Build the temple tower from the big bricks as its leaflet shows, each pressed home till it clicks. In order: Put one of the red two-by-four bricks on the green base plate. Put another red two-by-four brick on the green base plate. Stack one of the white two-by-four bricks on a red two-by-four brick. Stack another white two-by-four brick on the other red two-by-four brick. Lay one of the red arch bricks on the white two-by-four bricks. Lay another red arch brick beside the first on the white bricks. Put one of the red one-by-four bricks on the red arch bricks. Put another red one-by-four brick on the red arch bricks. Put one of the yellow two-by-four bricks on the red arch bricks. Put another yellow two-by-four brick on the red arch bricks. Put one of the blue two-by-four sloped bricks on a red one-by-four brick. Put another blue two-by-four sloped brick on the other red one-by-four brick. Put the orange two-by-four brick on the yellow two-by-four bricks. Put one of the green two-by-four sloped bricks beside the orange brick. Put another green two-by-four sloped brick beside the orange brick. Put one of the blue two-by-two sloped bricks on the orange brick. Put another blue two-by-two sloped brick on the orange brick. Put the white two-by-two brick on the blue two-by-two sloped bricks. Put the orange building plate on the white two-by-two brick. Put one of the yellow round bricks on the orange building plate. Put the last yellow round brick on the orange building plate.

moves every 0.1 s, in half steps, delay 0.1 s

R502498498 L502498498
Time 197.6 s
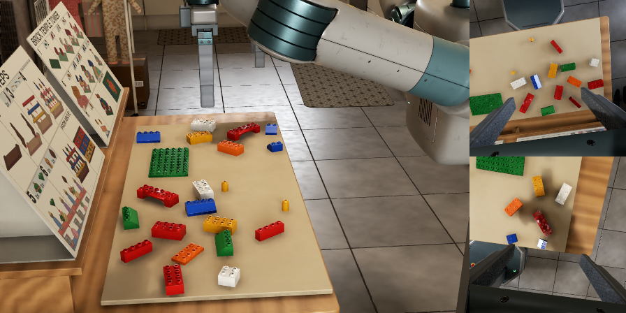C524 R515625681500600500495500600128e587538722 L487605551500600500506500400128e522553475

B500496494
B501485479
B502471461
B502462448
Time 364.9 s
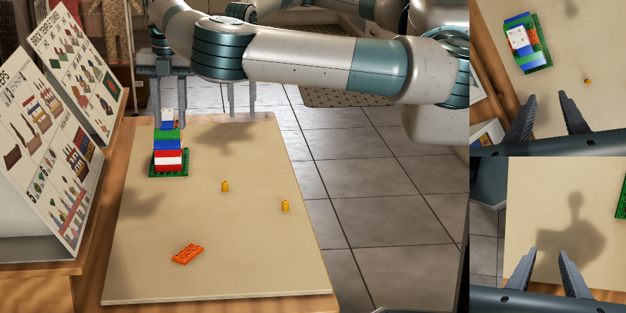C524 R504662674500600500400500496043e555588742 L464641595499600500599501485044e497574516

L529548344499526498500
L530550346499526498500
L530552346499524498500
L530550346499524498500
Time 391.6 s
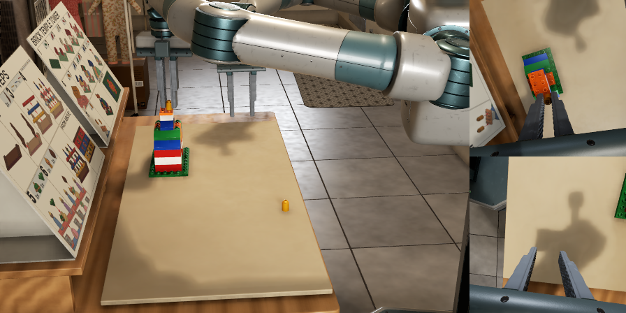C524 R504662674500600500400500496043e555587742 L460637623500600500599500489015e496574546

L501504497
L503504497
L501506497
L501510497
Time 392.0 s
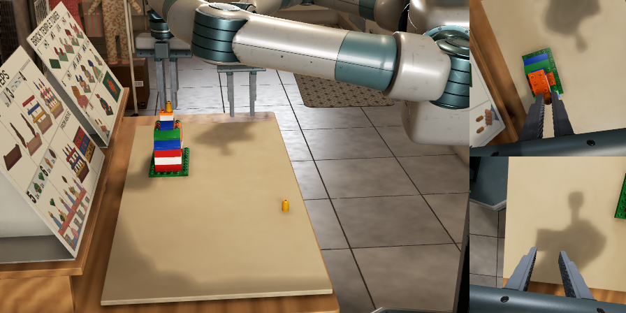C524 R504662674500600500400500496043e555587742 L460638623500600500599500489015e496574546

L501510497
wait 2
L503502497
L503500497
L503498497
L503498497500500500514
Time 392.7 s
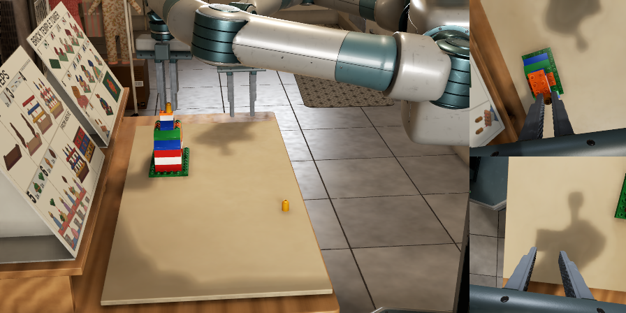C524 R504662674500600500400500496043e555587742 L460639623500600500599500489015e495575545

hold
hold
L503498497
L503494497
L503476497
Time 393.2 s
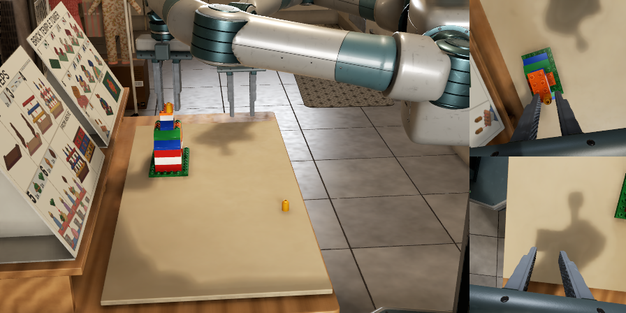C524 R504662674500600500400500496043e555587742 L460639623500600500599500489029e495574545

L503458497
L508450493
L516456486e505472490
L539472466
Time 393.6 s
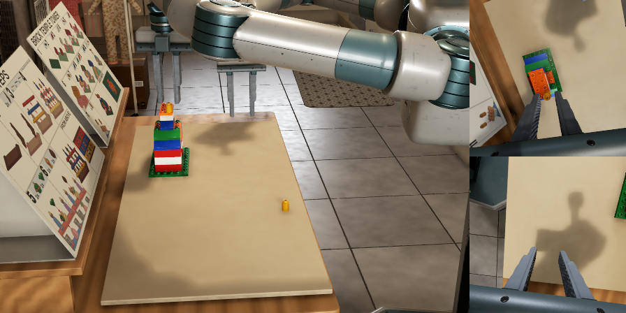C524 R504662674500600500400500496043e555587742 L461633623500600500599500489029e496572545

L561488445
L587506425
L603522410
L613536402
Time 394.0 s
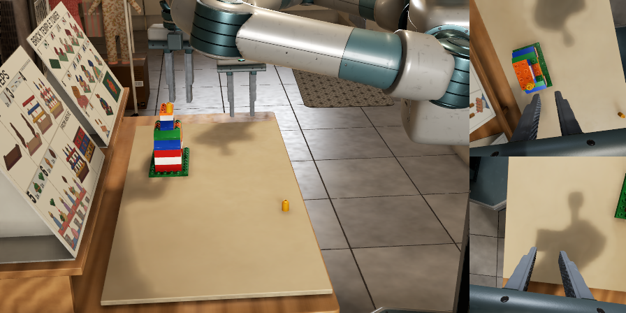C524 R504662674500600500400500496043e555587742 L472632613499600500599501489029e496569531

L616548399
L618556398
L618562398e518530393
L618566398e521532396
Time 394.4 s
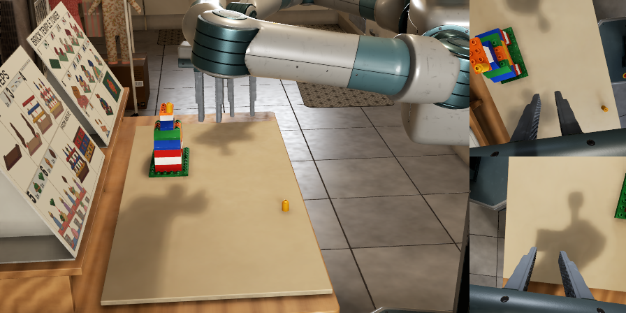C524 R504662674500600500400500496043e555587742 L488639599499600500599501489029e498571517

L618568398e524536399
L620570398e526542405
L618570398e530542408
L617568401e531542412
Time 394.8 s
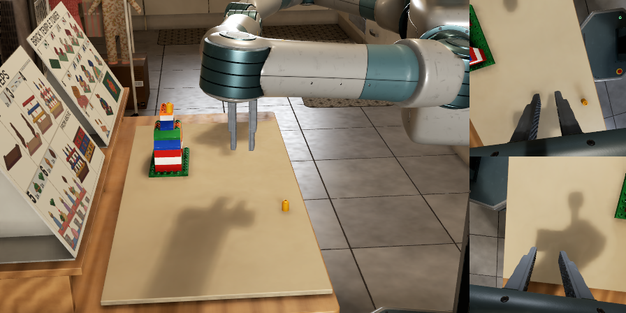C524 R504662674500600500400500496043e555587742 L508651581499600500599501489029e503578497

L612566405e533544422
L594564420e528548432
L573558438e522544449
L547552461
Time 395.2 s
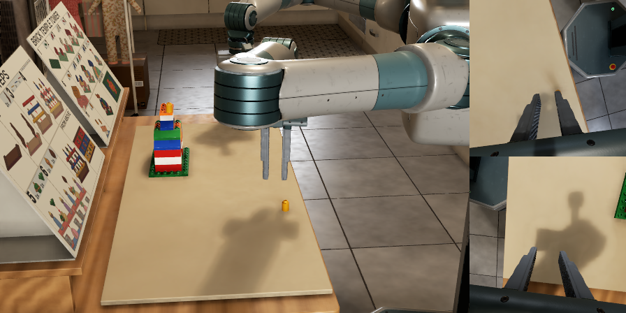C524 R504662674500600500400500496043e555587742 L523661569499600500599501489029e507583487

L526542479
L512528491
L506514498
hold
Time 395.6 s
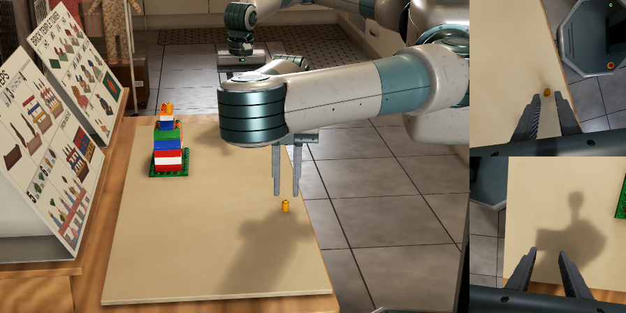C524 R504662674500600500400500496043e555586742 L527667565500600500599500489029e508588483

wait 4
L500498500
L499500503
hold
hold
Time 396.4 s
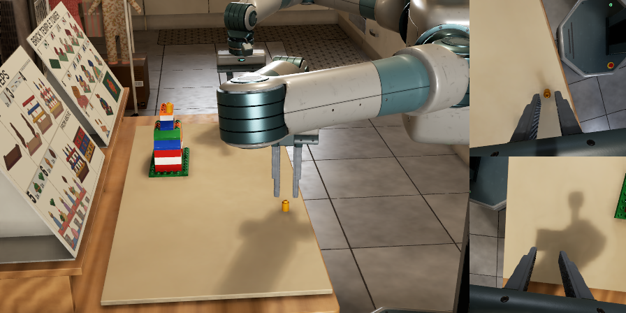C524 R504662674500600500400500496043e554586742 L527668565500600500599500489029e508589484

L502498499
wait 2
L502516499
L502532499500502500500
L502542499
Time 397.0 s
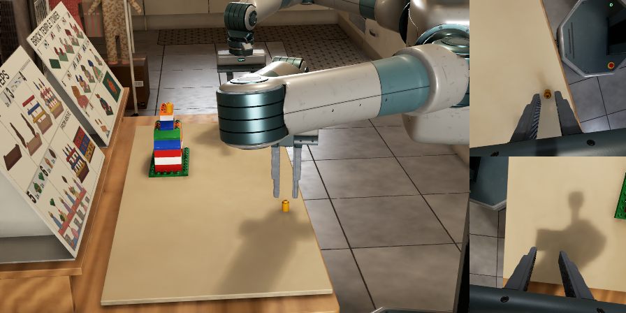C524 R504662674500600500400500496043e555586742 L527669565500600500599500489029e508589484

L504538499
L502526499
hold
hold
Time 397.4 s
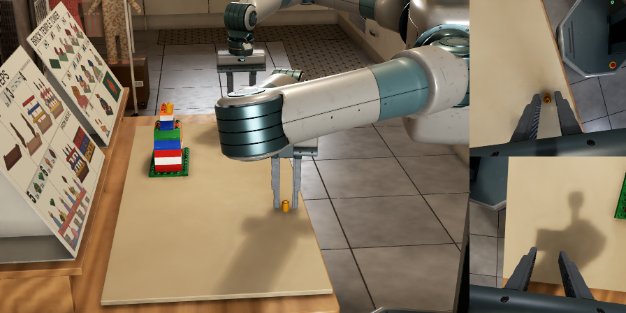C524 R504662674500600500400500496043e555586742 L527675565500600500599500488029e508594484

hold
hold
L502498499500500500472
hold
hold
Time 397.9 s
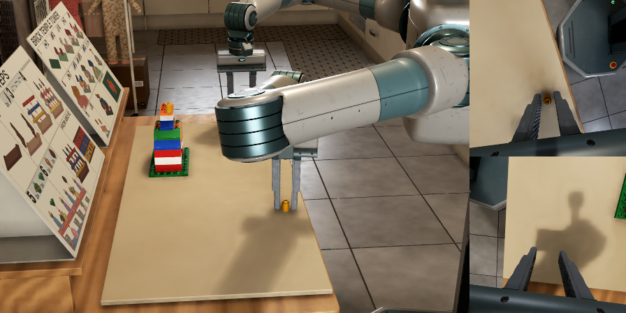C524 R504662674500600500400500496043e555586742 L527675565500600500599500488015e508595484

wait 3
L502486499
L499470503
Re497502497 L488454513e495462508
L473442529
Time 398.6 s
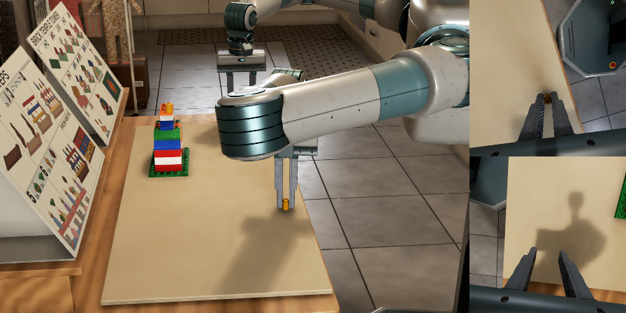C524 R504662674500600500400500496043e555586742 L527674565500600500599500488015e508594484

L451436552
L433430572
L420426588
L412424595e468452580
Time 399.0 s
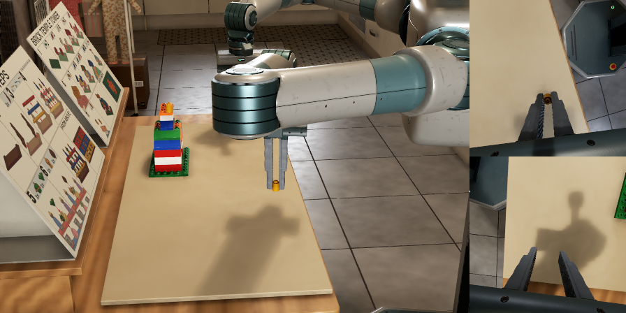C524 R504662674500600500400500496043e555586741 L520664572500600500599500488015e505586490

L409422600e470450586
L407420599e473454589
L409422598e477458592
L407422599e480460595
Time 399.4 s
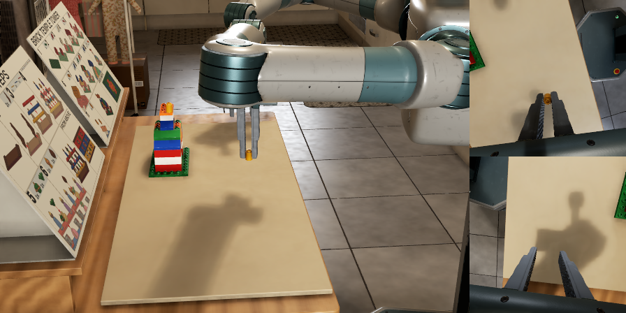C524 R504662674500600500400500496043e555586741 L504651589501600499599499488015e499577507

L409424598
L407426599
L409430598
L409434598
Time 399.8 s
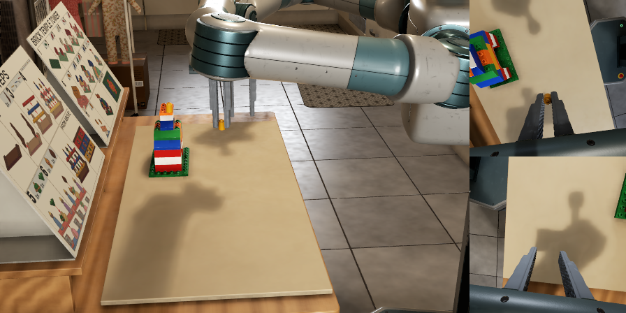C524 R504662674500600500400500496043e555586741 L488639605501600499599499488015e497571523

L408442596
L408452596
L408468596
L413486592
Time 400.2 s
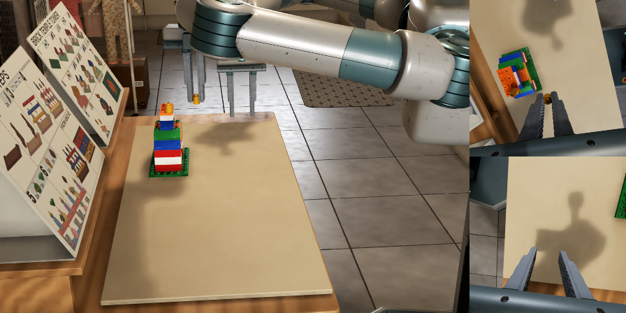C524 R504662674500600500400500496043e555586741 L473630621501600499599499488015e497568543

L426508577
L443526558
L464538535
L480542516
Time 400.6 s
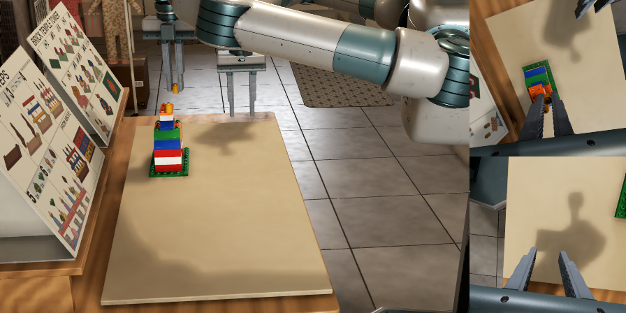C524 R504662674500600500400500496043e554586741 L463630633501600499599499488015e498570556

L493532505
L499518498
hold
hold
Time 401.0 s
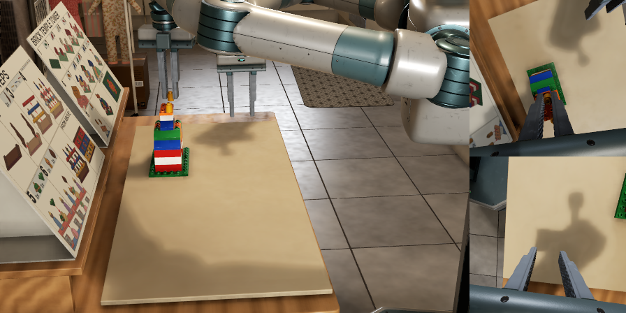C524 R504662674500600500400500496043e554586741 L460636635500600500599500488015e498573559

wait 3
L503498497
L502498495
hold
hold
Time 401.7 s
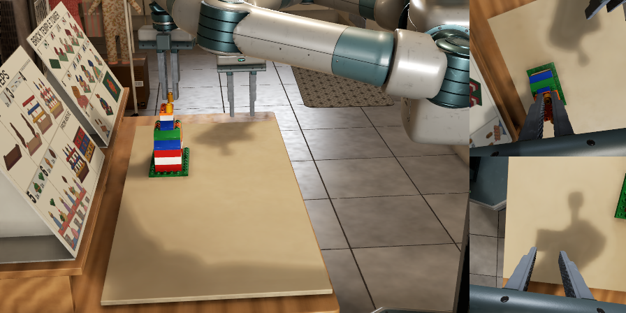C524 R504662674500600500400500496043e555586741 L460636635500600500599500488015e498573559

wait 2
L501500497
L501504497
L501506497
L501506497
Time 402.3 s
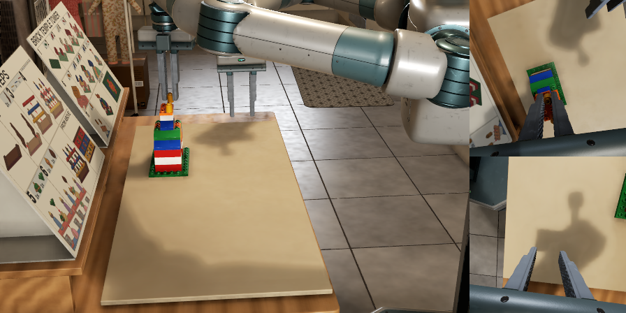C524 R504662674500600500400500496043e555586741 L460637635500600500599500488015e497574558

L501504497
L501504497
L501506497
L503510497
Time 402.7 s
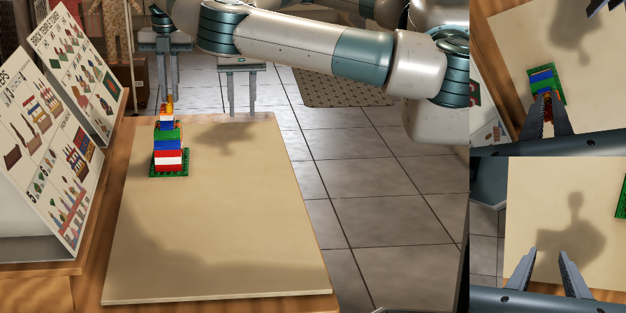C524 R504662674500600500400500496043e555586741 L460637635500600500599500488015e497574558

L503512497
hold
hold
L501504497
L501496497
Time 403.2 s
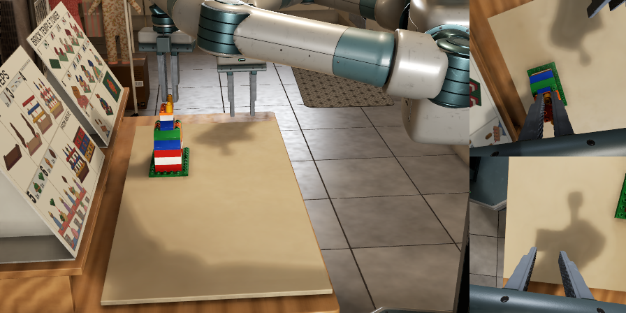C524 R504662674500600500400500496043e554586741 L460637635499600500599501488015e497574558

hold
L501494497
L502496499
hold
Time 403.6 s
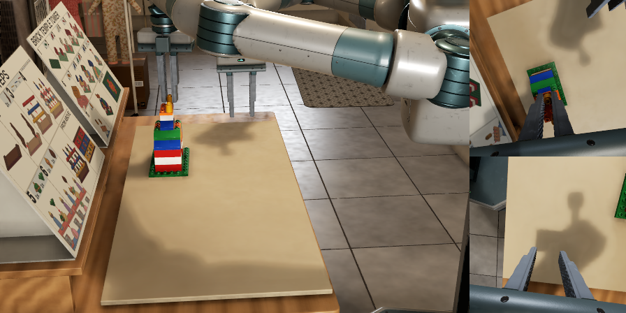C524 R504662674500600500400500496043e554586741 L460638635500600500599500488015e497574559

L502500499
L501502497
hold
L503502497
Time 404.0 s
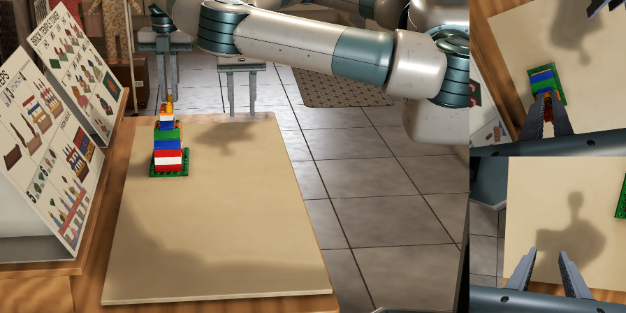C524 R504662674500600500400500496043e555586741 L460637635500600500599500488015e497574559

L503506497
L503510497
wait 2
L503504497
L503498497
L503496497
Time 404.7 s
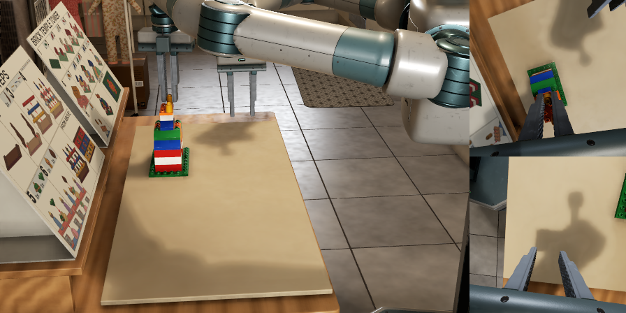C524 R504662674500600500400500496043e554586741 L460637635500600500599500488015e497574559

L503496497502500499500
L502498495
hold
hold
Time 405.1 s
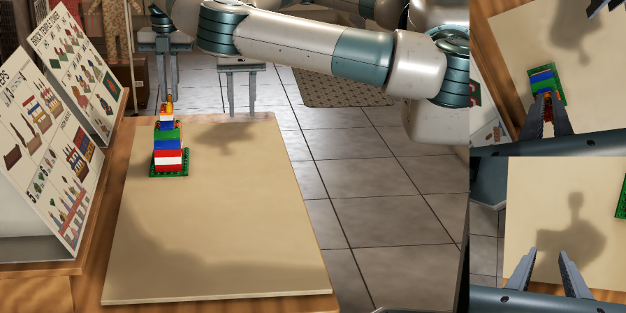C524 R504662674500600500400500496043e554586741 L460637635500600500599500488015e497574558

L503500497
hold
L504502499
L504506499
L504510499
